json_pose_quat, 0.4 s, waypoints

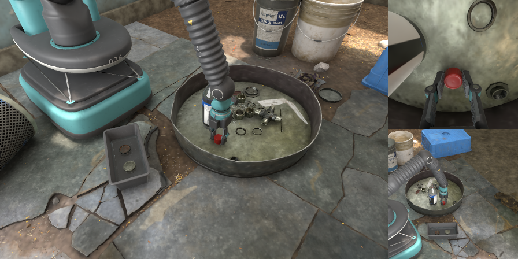R 632 160 41, 0 0 -100, 100 8 0, 33. Camera 978 -362 725, -47 52 -72, 76 65 -2
{"arm": {"position": [0.632, 0.160, 0.041], "rotation": [0.001, 0.679, 0.734, -0.001], "gripper": 0.033}}

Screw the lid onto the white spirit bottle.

{"arm": {"position": [0.645, 0.160, 0.170], "rotation": [0.000, 0.503, 0.864, -0.002], "gripper": 0.022}}
